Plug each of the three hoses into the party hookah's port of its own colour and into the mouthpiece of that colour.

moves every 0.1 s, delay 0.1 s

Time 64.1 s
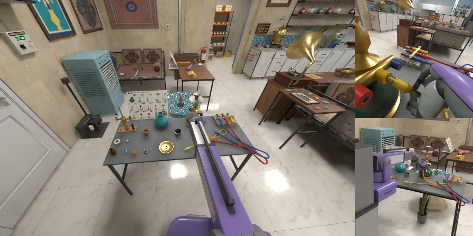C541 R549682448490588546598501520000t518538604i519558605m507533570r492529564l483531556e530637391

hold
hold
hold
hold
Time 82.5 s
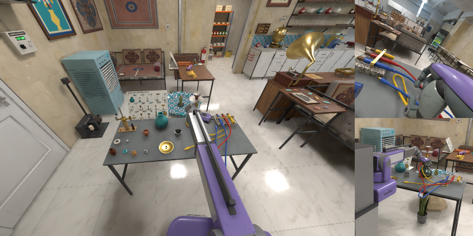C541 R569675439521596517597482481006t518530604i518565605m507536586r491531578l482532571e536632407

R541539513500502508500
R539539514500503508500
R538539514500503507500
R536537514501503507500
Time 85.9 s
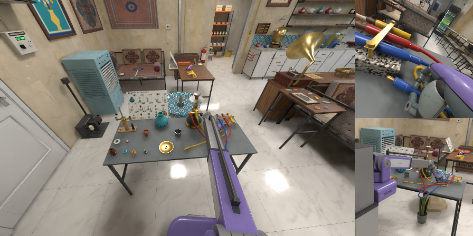C541 R595713453505598519597500475000t518536603i520558604m507535583r492531575l482531567e562659422

Rm500498496r500499496l502500496
R501494499501500500500m500499496r500499496l501499496
R500485499503500500500m500499496r500499496l501499496
R499474495505498499500m500499496r500499496l501499496
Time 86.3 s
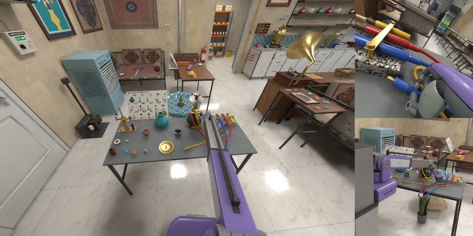C541 R595711453505598521597501475000t518537604i519558605m507533579r492529571l483530562e562657421

R497466489508495498500i505479482m500499496r500499496
R495464482510491498500t503521485m500499496r500499496
R492465476511488499500m500499496r500499496l500501499
R487467474511486501500m500500496r500500496l500501499
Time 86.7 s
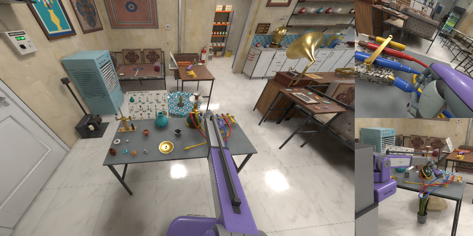C541 R593697447504594533599501486000t518537604i519558604m507532574r492528568l484530559e561647407

R479470474510486504500l500501499
R470474480509487509500m500501498r500500497l500501499
R461481486506490513500m500500498r500500497
R455486491504492516500
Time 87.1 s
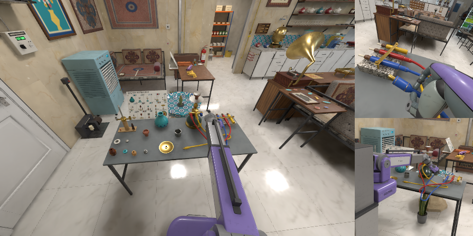C541 R581687440488589544599512503000t518537604i519558604m507532571r492528565l483531557e557638389

R453488494503492517500m500500499
R452489497503492517500
R454491500502493517500
R463493506501494514500
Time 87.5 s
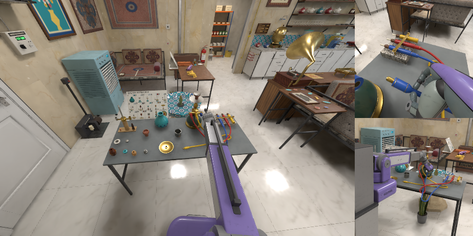C541 R562683439465582545594532513000t518537604i519558604m507532570r492528564l483531556e552632384

R479497514
R492500517500498504500
R499501511
hold
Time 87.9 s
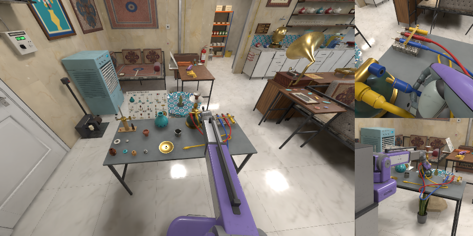C541 R556683444457579544590539517000t518537604i519558604m507532570r492528564l483531556e551632389

hold
R503499504
R506499508
R506499508
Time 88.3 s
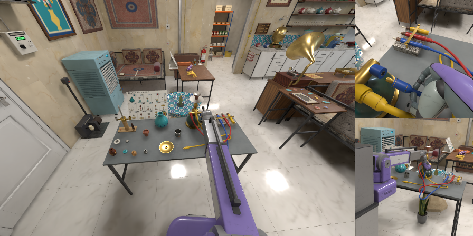C541 R557683446457579544590540517000t518537604i519558604m507532570r492528564l483531556e552632391

hold
hold
hold
R500498501
R499498504
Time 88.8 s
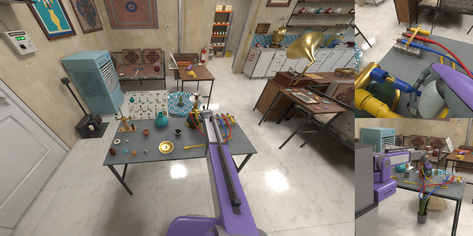C541 R558683447457579544590540517000t518537604i519558604m507532570r492528564l483531556e553632392

R499498506499501500500
R499498506498501500500
hold
R500498501
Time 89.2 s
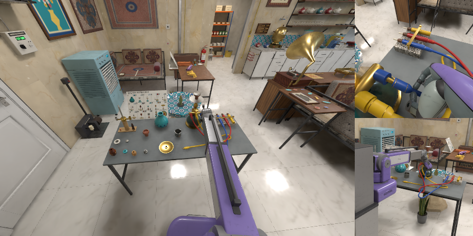C541 R557682449457580543590540515000t518537604i519558604m507532570r492528564l483531556e552631395

hold
hold
R500495500496502499500
R499491500492504499500
R498488500489505499500
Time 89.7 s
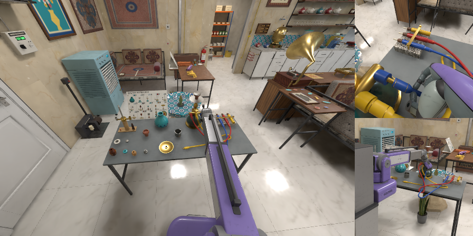C541 R557682449459581541591540513000t518537604i519558604m507532570r492528564l483531556e551629397

R498488501489505499500
R499488503489505499500
R499488504489505499500
R499491506t503521485
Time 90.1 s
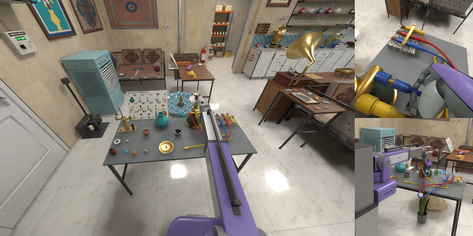C541 R557678448462587531592539501000t518537604i519558605m507532570r492528564l483531556e549623405

R499495508496501500500
R500498508
R500498508
R500498508
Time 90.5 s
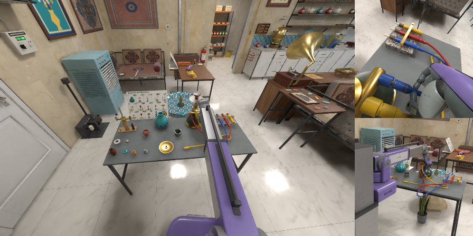C541 R556677451463589527592539497000t518537604i519558605m507532570r492528564l483531556e549622409

R500498506
R500498506
R500499505
R500499503
R500499500
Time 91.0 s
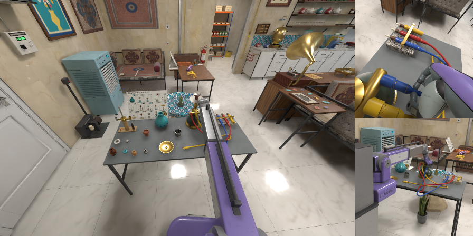C541 R556677451463589527592539497000t517537604i519558605m507532570r492528564l483531556e549622410

R501499498
R501499496
hold
hold
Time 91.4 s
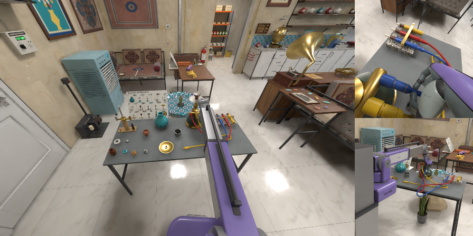C541 R556677450463589527592539498000t517537604i519558605m507532570r492528564l483531556e549622408

hold
R501498499
R500498501
Rt502515490i504484488m500500503r500501502l501500503
Rt501503497i501497496m500500508r499501506l501499507
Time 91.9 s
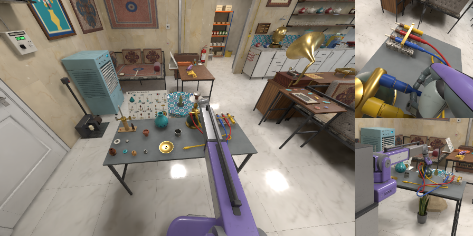C541 R556677450463589527592539497000t517537604i519558605m507532570r492528565l483531557e549622409

Rt500494501i499506500m499504516r499502512l499501509
Rt500492502i499507500r499502510l499501511
Rt501492502i499507500
R501499499t500497499i499503500r500501503l500501506
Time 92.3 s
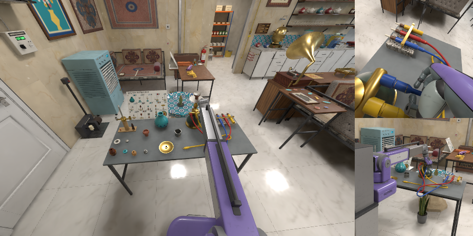C541 R556677451463589527592539497006t517530605i518565605m506536585r491531577l482532568e548622409

Rm500500502l500501502
R502498498i500499500m500500501l500501502
R505488495
R508479491
